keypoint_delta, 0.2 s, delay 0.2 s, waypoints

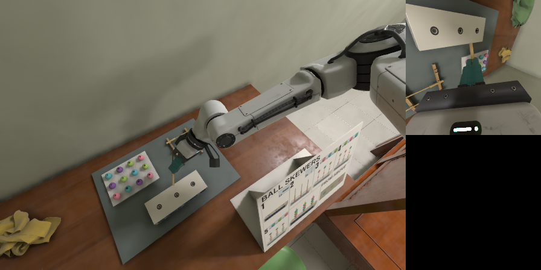R -94 519 174, -57 72 -40, -43 -67 -61, 2. Base. Head -30 60. Camera 667, 0 87 50, 100 0 0

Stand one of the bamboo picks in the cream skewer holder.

R492492483497499503507507503 B500500500
